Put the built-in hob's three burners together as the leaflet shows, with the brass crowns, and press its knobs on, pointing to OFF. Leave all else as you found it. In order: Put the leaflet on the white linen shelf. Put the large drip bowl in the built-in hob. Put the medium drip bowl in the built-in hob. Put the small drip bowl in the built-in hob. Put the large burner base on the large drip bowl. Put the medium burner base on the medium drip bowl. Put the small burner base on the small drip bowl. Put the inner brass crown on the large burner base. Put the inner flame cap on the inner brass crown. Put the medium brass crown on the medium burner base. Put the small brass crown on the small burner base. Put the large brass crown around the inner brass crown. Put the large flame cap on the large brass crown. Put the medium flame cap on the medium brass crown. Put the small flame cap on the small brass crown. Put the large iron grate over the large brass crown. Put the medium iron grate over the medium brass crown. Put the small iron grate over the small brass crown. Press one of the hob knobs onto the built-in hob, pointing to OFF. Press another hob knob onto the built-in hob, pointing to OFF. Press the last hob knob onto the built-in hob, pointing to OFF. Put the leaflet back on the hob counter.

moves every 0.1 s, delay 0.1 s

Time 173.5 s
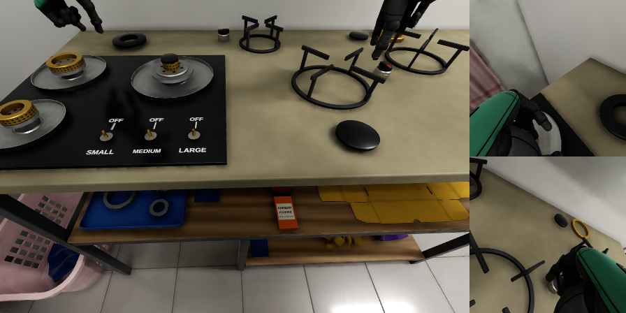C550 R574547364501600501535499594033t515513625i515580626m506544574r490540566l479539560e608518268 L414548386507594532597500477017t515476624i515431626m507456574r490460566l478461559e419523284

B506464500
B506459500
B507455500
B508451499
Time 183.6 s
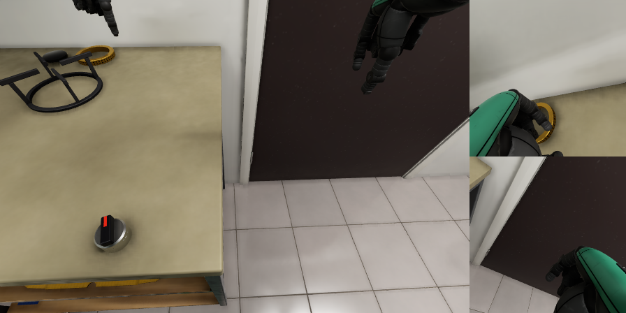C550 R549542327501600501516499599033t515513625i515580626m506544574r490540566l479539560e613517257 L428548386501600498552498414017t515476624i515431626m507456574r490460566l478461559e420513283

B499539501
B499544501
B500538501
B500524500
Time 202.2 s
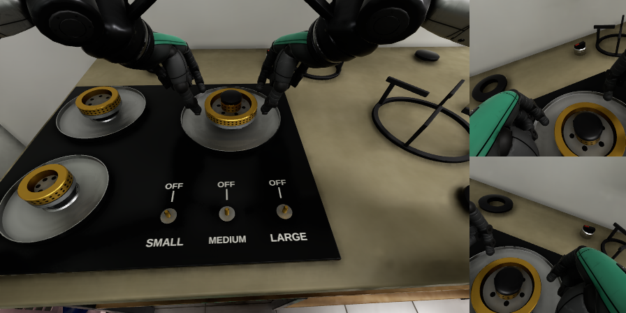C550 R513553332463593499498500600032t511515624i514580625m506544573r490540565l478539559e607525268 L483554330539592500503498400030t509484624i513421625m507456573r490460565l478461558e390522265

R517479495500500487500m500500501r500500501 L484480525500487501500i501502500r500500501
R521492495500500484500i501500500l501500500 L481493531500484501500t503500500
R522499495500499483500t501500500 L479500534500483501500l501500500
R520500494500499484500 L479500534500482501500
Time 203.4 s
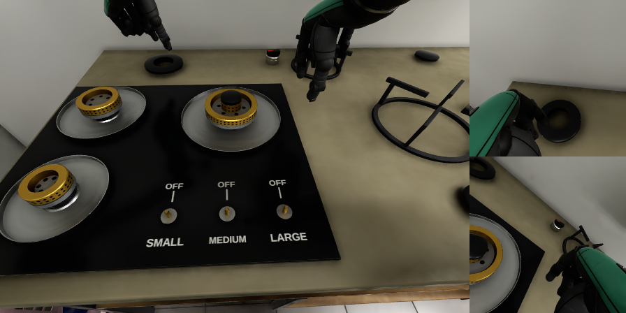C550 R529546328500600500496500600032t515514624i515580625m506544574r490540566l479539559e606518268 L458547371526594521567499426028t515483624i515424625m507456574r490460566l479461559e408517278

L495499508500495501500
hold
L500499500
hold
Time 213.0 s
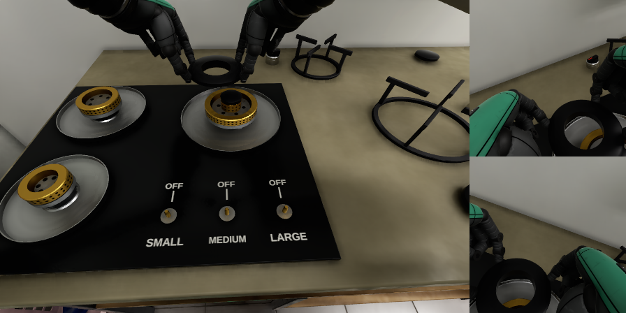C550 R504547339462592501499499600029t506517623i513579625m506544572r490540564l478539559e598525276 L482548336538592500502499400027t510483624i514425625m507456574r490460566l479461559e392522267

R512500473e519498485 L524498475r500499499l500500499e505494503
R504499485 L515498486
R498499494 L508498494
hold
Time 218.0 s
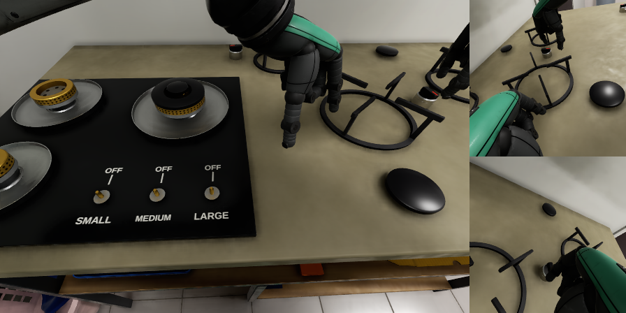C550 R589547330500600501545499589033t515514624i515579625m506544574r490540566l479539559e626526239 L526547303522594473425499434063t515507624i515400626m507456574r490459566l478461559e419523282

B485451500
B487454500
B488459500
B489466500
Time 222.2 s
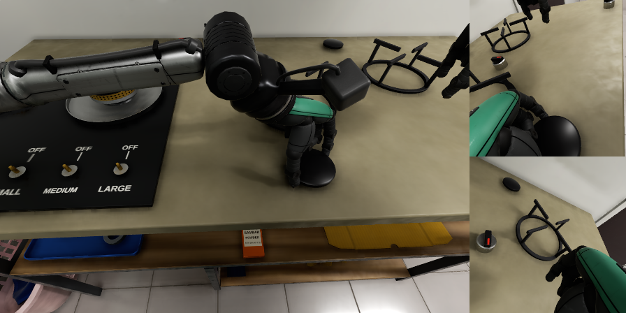C550 R589546330500600501545499589033t515514624i515579625m506544574r490540566l479539559e624526240 L531568300522594474425499434049t516499624i515413625m507456571r490459563l479461557e417531284

L500488500m500500497l500500498
L500475499m500500497r500500497l500500498
L498465500500499500500
L489458503500496500500t502475499m500500497r500499497l500499498e494479496
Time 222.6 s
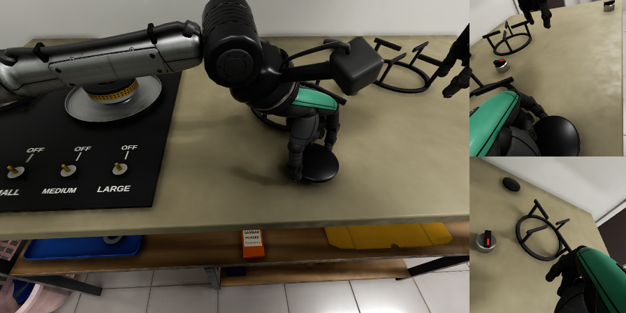C550 R589546330500600501545499589033t515514624i515579625m506544574r490540566l479539559e624526240 L531561300522594474425499434049t515499624i515413625m507456567r490460560l479461554e418527284

L477459507500493500500
L461472511500489500500
L450489515500485500500m500499498r499499498l500499499
L446498517500483500500e459500475
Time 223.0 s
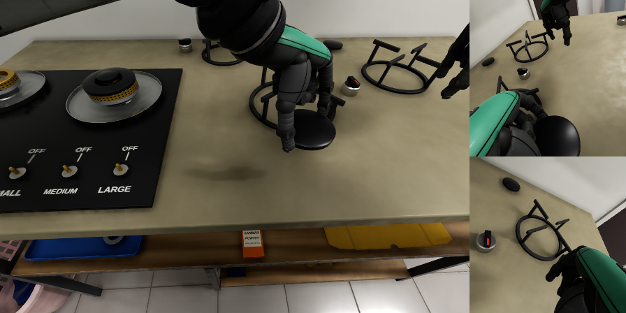C550 R589547330499600501545499589033t515514624i515579625m506544574r490540566l479539559e624526240 L519548304525594477434500424049t515499624i515413625m507456565r490459557l479460552e406523278

L445499517499483500500e462501473
L446499517499484500500r500499499l500499499e465500471
L446500517500484501500
L446499517500483501500
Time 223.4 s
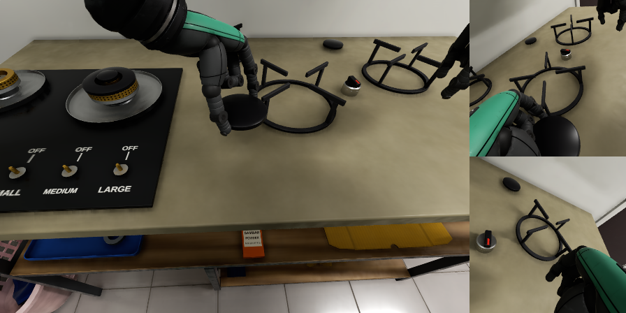C550 R589547330499600501545499589033t515514624i515579625m506544574r490540566l479539559e624526240 L496548312531594484455499411050t515499624i515413625m507455563r490458556l478458551e390523265

L446499516500483500500
L446500516500484501500
L446500517500484501500
L446499517500483500500
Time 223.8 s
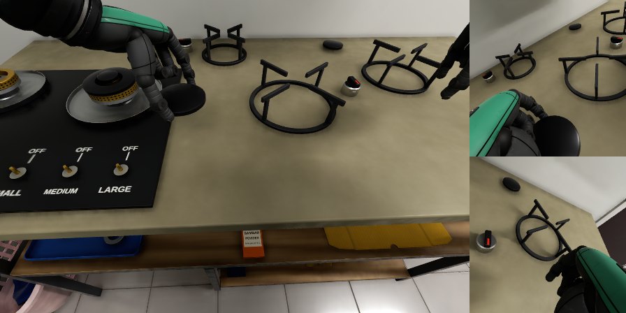C550 R589547330499600501545499589033t515514624i515579625m506544574r490540566l479539559e624526240 L473548320533594492479499402050t515499624i515413625m507455563r490457556l478458551e381525253

L446499516500483500500
L446499516500483501500e489500477
L447499517500483501500e490498478
L447499517500483500500
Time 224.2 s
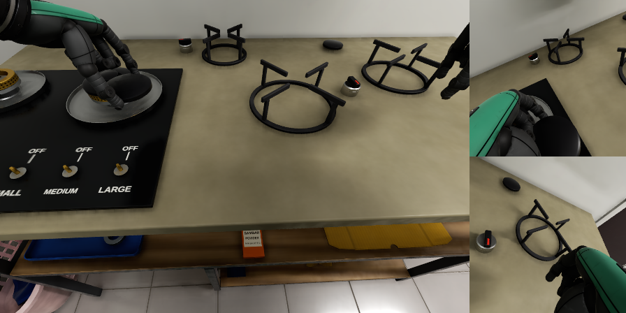C550 R589547330499600501545499589033t515514624i515579625m506544574r490540566l479539559e624526240 L450548327534594501504499400050t515499624i515413625m507455563r490457556l478458551e375526242

L447499516500484500500
L446499516500484501500
L446499517500483501500
L447499516500483500500
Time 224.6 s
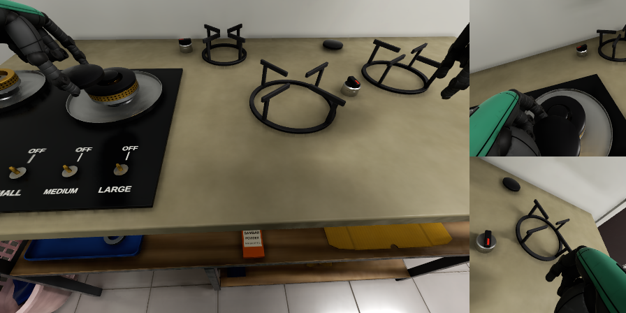C550 R589547330500600501545499589033t515514624i515579625m506544574r490540566l479539559e624526240 L426548335532594509528499404050t515499624i515413625m507455563r490457556l478458551e373527237

L447499516500483500500
L447499516500483501500
L447499517500483501500
L448499517500483501500
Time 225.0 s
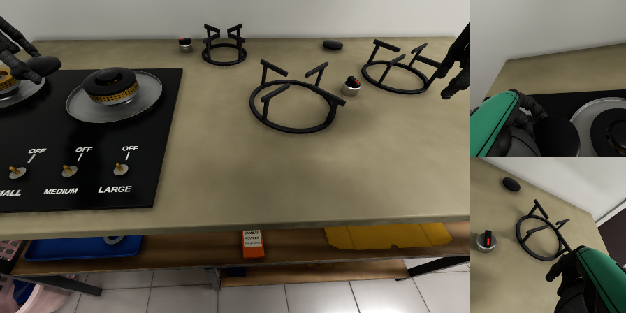C550 R589547330500600501545499589033t515514624i515579625m506544574r490540566l479539559e624526240 L403548343529594516552499414050t515499624i515413625m507455563r490457556l478458551e373527237

L448499517501483500500e502496507
L449499516501483500500
L451498515501484501500
L461499513500487501500
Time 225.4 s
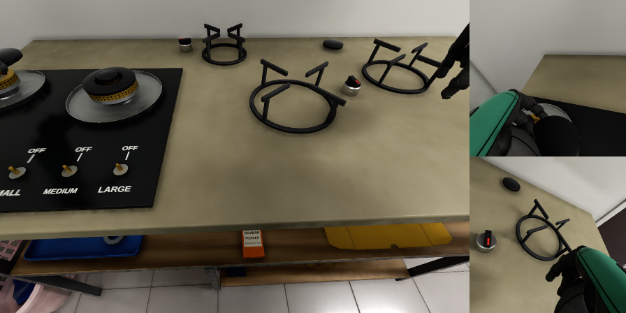C550 R589546330500600501545499589033t515514624i515579625m506544574r490540566l479539559e624526240 L381548350524594523571499430050t515499624i515413625m507455563r490457556l478458551e375526240

L472499509500491501500
L486499505500495501500
hold
hold
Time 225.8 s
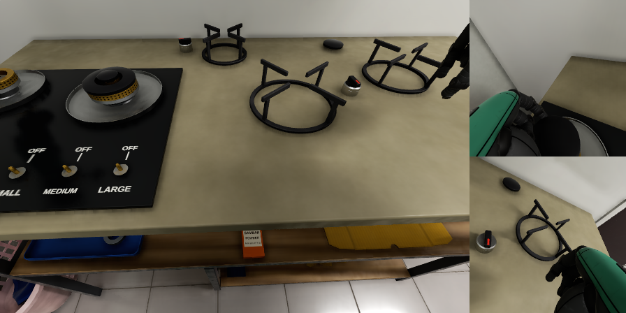C550 R589546330500600501545499589033t515514624i515579625m506544574r490540566l479539559e624526240 L370548354521594525579499438050t515499624i515413625m507455563r490457556l478458551e376526243

hold
L502505496501500503500
L503511493502500506500
L502517493502500505500
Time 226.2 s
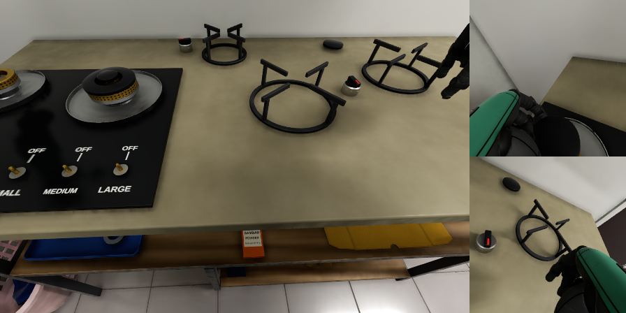C550 R589547330500600501545499589033t515514624i515579625m506544574r490540566l479539559e624526240 L371550353518595526579502439050t515499624i515413625m507455563r490457556l478458551e375527241

L501520496
L501518499
L500512500
L500505500
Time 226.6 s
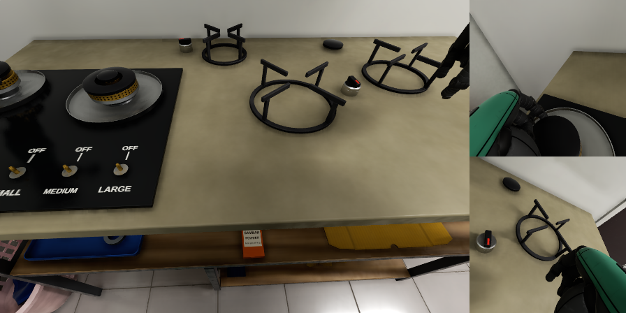C550 R589547330500600501545499589033t515514624i515579625m506544574r490540566l479539559e624526240 L371557352515595528579506439050t515499624i515413625m507455563r490457556l478458551e374529238

hold
hold
hold
L500500500500500501500t500487501i501512500
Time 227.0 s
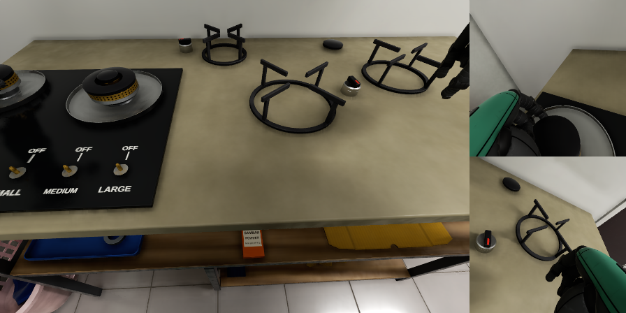C550 R589547330500600501545499589033t515514624i515579625m506544574r490540566l479539559e624526240 L371558352515595528579505439050t516499624i515413625m507455563r490457556l478458551e374529239

Lt499500500i500501500
Lt500501500i500499500
Lt500501500i500498500
Lt500502500i500498500
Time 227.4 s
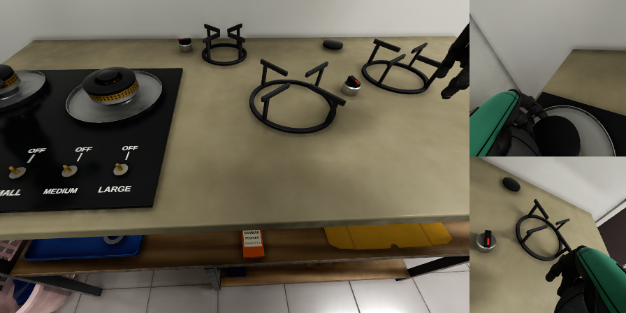C550 R589547330500600501545499589033t515514624i515579625m506544574r490540566l479539559e624526240 L371558352514595528579506439053t516501624i514411625m507455563r490457556l478458551e374529239

L501497500t500502500i500498500
L502487500500501500500t500507500i500491500m500501504r500500503l501502502
L506477502t500497500i501499500m500502507r500501503l500501503
L519474507501502499500t500494500m500502507r500502507l501502506
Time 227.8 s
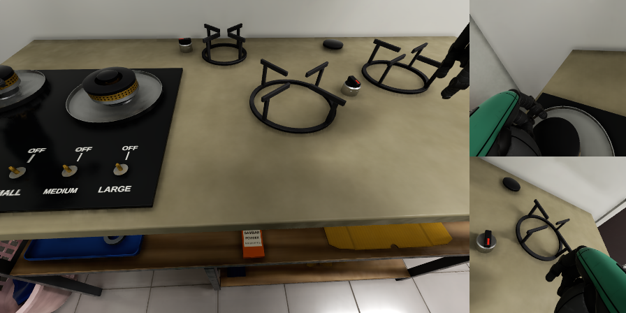C550 R589547330500600501545499589033t515514624i515579625m506544574r490540566l479539559e624526240 L372555352515595528578506438061t515506624i514404625m507456565r490458557l478459552e374528240

L534478513502504498500m500500506r500501504l500500504e506492515
L545488518502505497500m500499504r500501503l500500502
L549495520502505496500m499499503r500500502l500500502
L551500520502505496500
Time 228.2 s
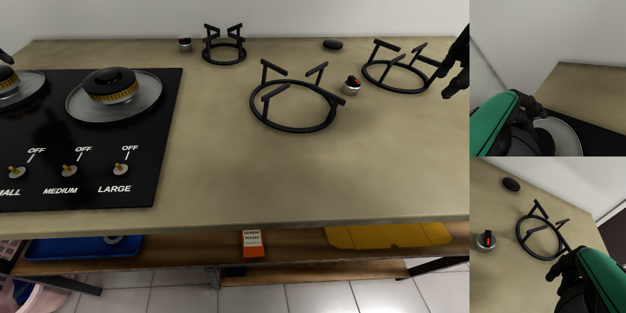C550 R589546330500600501545499589033t515514624i515579625m506544574r490540566l479539559e624526240 L387547358519594529575505434051t516498624i515408625m507457573r490459562l478460556e378526248

L551500520503505497500m500500501r500500502
L550499520503506497500r500500502l500500501e513498521
L550499520503506496500r500500502e515497523
L550499520502505496500e517498523
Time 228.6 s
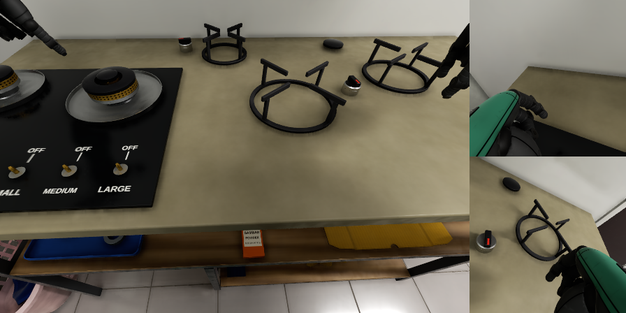C550 R589546330500600501545499589033t515514624i515579625m506544574r490540566l479539559e624526240 L412547368528591530569503427051t516498624i515408625m506456574r490459565l478460558e384525257

L550500520502505496500l501501501e520500525
L550499520502505496500e522500525
L550500520503506496500e523500524
L550501520502506497500e525500523
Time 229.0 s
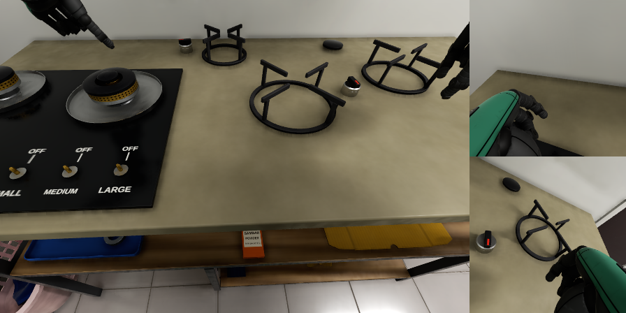C550 R589547330500600501545499589033t515514624i515579625m506544574r490540566l479539559e624526240 L431548376534589530564501423051t516498624i515408625m506456574r490459566l479461559e393525268

L550500520502505496500e527499523
L551500520502505496500
L550499520503505496500
L549498519502505496500
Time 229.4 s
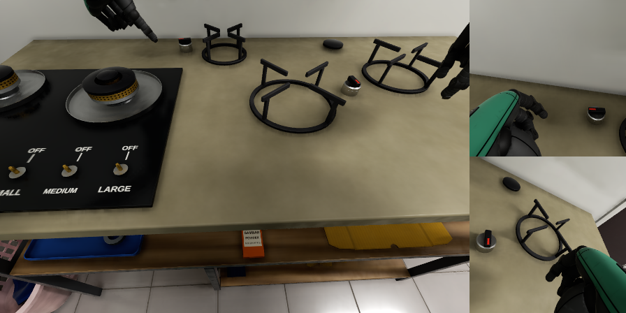C550 R589546330500600501545499589033t515514624i515579625m506544574r490540566l479539559e624526240 L453548384542586529557500418051t516498624i515408625m506456574r490459566l479461559e406525278

L546500518502505496500
L538500515502504497500
L527500511e522497507
L513499505501501499500
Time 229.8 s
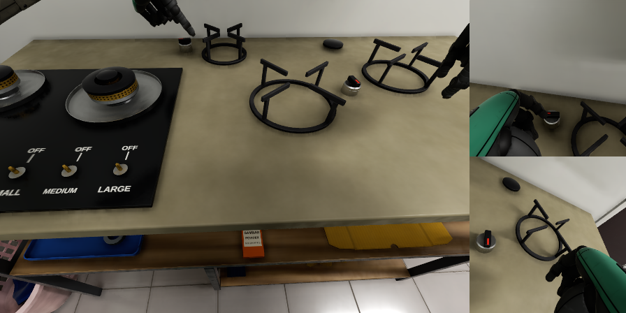C550 R589546330500600501545499589033t515514624i515579625m506544574r490540566l479539559e624526240 L471548391548583528552499414051t516498624i515408625m506456574r490459566l479461559e419525284

L503498501
hold
hold
hold
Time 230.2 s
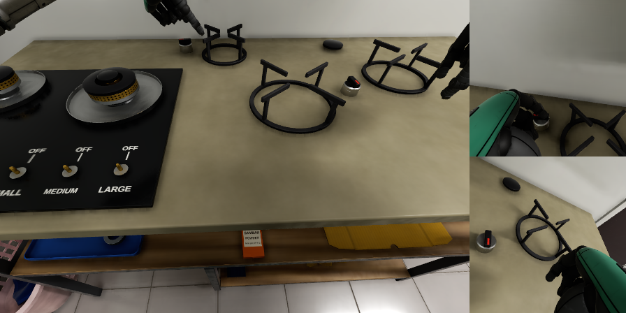C550 R589547330500600501545499589033t515514624i515579625m506544574r490540566l479539559e624526240 L474548392548583528551499414051t516498624i515408625m506456574r490459566l479461559e420525284

hold
B501498500
B502492500
B503482501
B504471501
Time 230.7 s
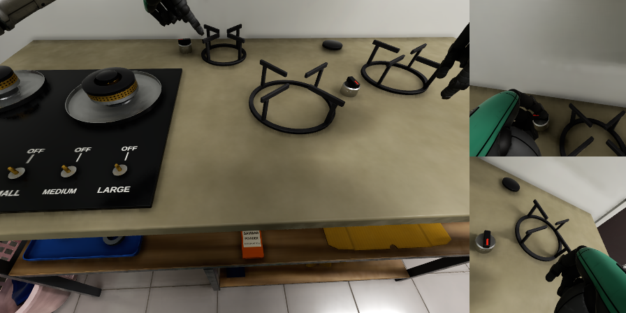C550 R589546330500600501545499589033t515514624i515579625m506544574r490540566l479539559e626526240 L474548392549583528551499414051t516498624i515408625m506456574r490459566l479461559e422525285

B506461501
B508453500
B509446501
B509441501
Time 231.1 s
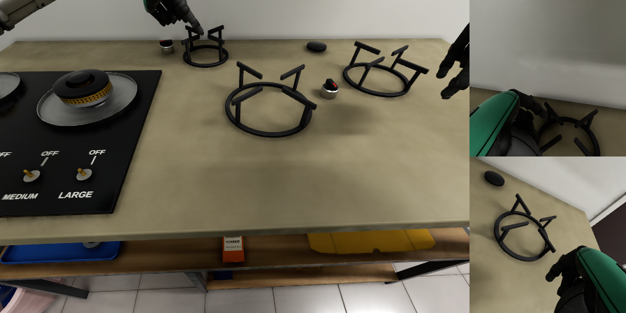C550 R589546330500600501545499589033t515514624i515579625m506544574r490540566l479539559e627526241 L474548392549583528551499414051t516498624i515408625m506456574r490459566l479461559e423525285

B510437501
B511434501
L501499500 B511432501
B511432501
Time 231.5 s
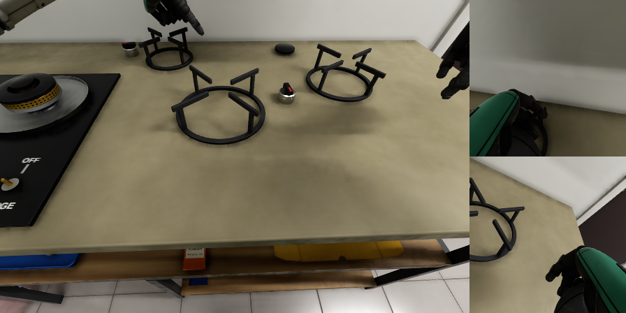C550 R589547330500600501545499589033t515514624i515579625m506544574r490540566l479539559e628526241 L474548392548583528551499414051t516498624i515408625m506456574r490459566l479461559e424525285

B511434501
B510437501
B509442501
B508448501
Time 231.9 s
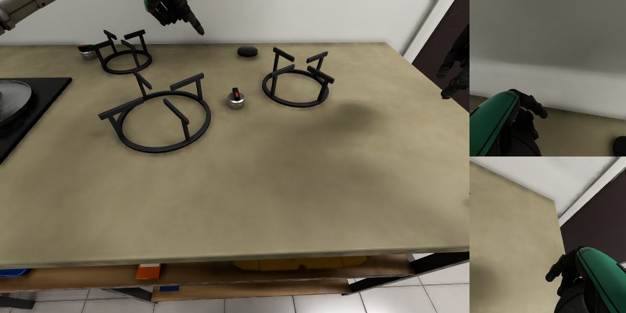C550 R589547330499600501545500589033t515514624i515579625m506544574r490540566l479539559e626526240 L474548392548583528551499414051t516498624i515408625m506456574r490459566l479461559e422525285

B507455501
B506463500
B505473500
B503483500
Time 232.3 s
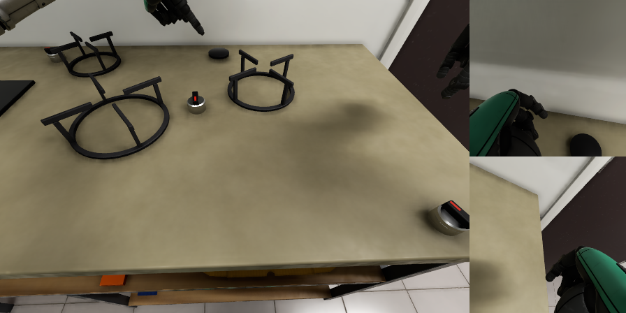C550 R589547330499600501545500589033t515514624i515579625m506544574r490540566l479539559e624526240 L474548392548583528551500414051t516498624i515408625m506456574r490459566l479461559e420525285

B501492500
hold
hold
hold
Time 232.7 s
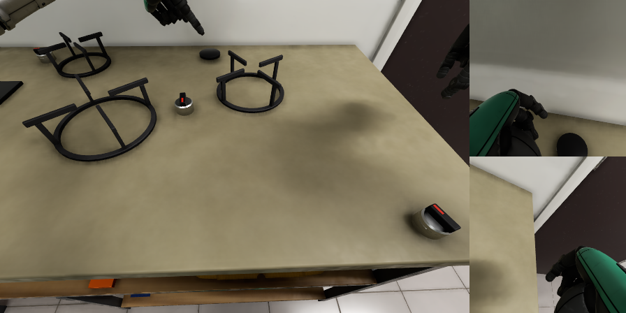C550 R589547330499600501545499589033t515514624i515579625m506544574r490540566l479539559e624526240 L474548392548583528551499414051t516498624i515408625m506456574r490459566l479461559e420525284

hold
hold
hold
hold
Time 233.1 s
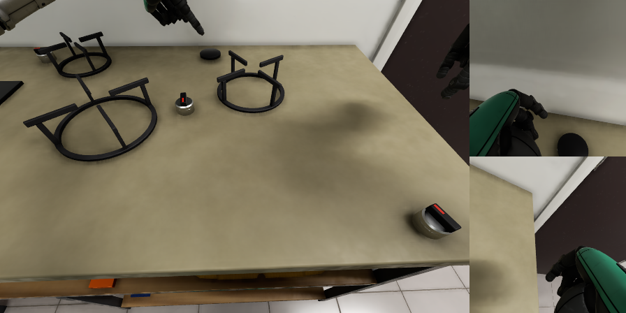C550 R589547330500600501545499589033t515514624i515579625m506544574r490540566l479539559e624526240 L474548392548583528551499414051t516498624i515408625m506456574r490459566l479461559e420525284

L504506504
L509514509
L515523514
L517528517
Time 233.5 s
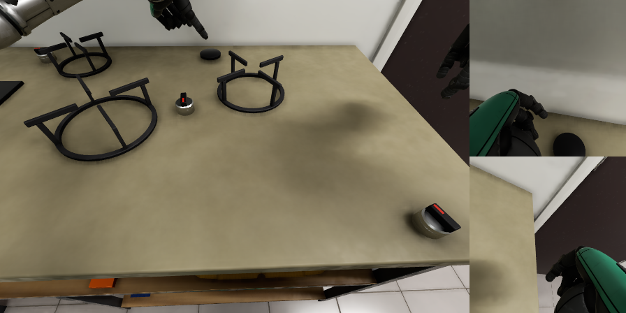C550 R589547330500600501545499589033t515514624i515579625m506544574r490540566l479539559e624526240 L477553396549583528551499414051t516498624i515408625m506456574r490459566l479461559e425527286

L515532515500500499500
L510532511t500496500i500504500
L505528505t500494500i500506500
L501521501t500494500i500506500
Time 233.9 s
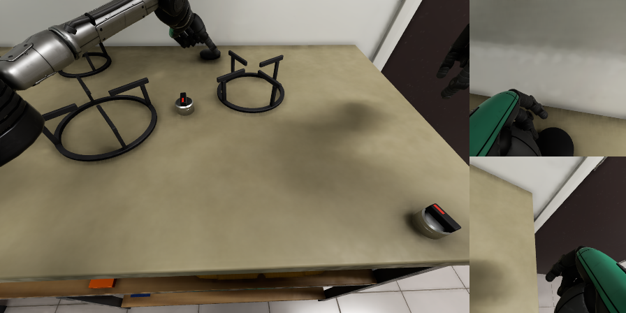C550 R589547330500600501545499589033t515514624i515579625m506544574r490540566l479539559e624526240 L482567400549582528551498414046t516495624i515412625m506456574r490459566l479461559e434533288

L499511500t500494500i500506500
Lt500495500i500506500
Lt499495500
Lt499495500i500505500
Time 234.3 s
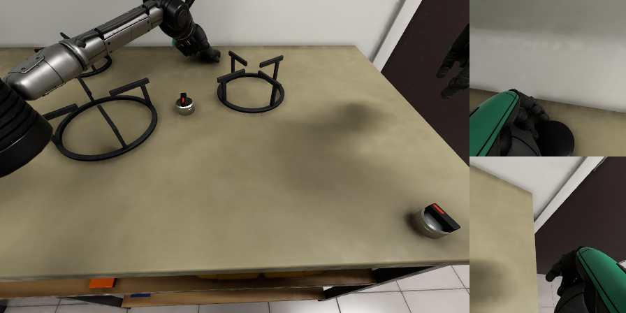C550 R589547330500600501545499589033t515514624i515579625m506544574r490540566l479539559e624526240 L482569401549582528551499414039t516490624i516417625m506456574r490459566l479461559e434534288

Lt499495500i500505500
Lt499500500i500501500
Lt499492500i500509500m500500499r500500499l500500499
Lt500484499i501517499m500500497r500500497l500500497
Lt500477497i501523497l501500497
Lm500500497r500500497
Lt500477496i501522496m500500497r500500497l501499497
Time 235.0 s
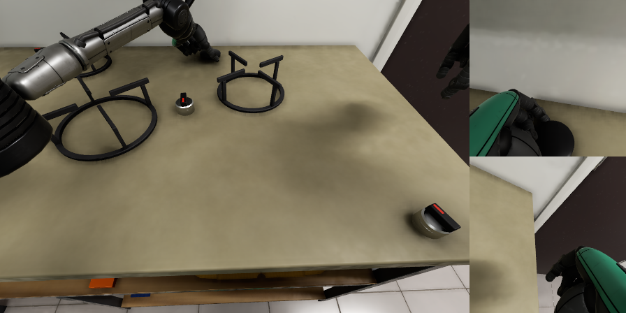C550 R589547330500600501545499589033t515514624i515579625m506544574r490540566l479539559e624526240 L482569401549582529551499414035t516488624i515419626m506456570r490460562l479461556e434534288

Lm500500497
Li502523496m500500497r500500497l500500498
Lm500500497r500500497l500500498
hold
Lm500500497r500499497l500499498
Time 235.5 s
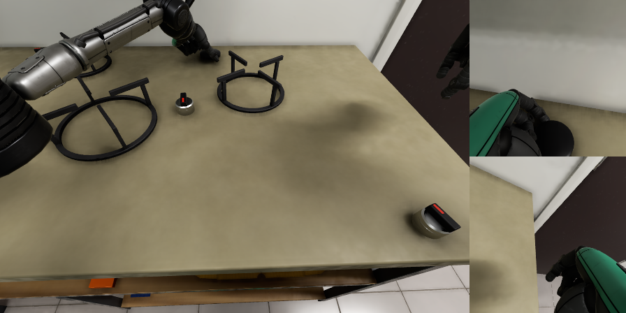C550 R589547330500600501545499589033t515514624i515579625m506544574r490540566l479539559e624526240 L482569401549582529551499414035t516488624i516419626m507456566r490459558l479460552e434534288

hold
L500499500
L500496500m500499498r499499499l500499499
L500492500
L500486499
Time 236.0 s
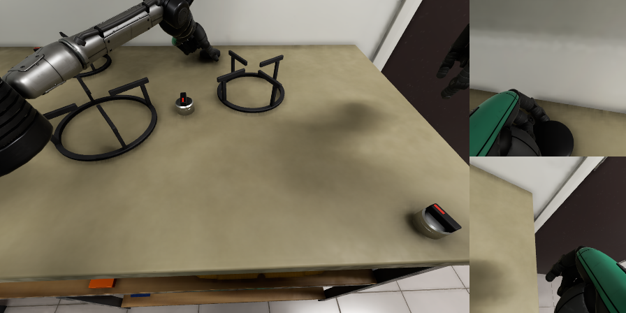C550 R589547330500600501545500589033t515514624i515579625m506544574r490540566l479539559e624526240 L482568400549582528551499414035t515488624i515419626m507455563r490458556l478459551e435533288

L500476498
L498466498e498482500
L491459493500497500500t503478497r500499499e488479498
L481459486500494500500e475482495
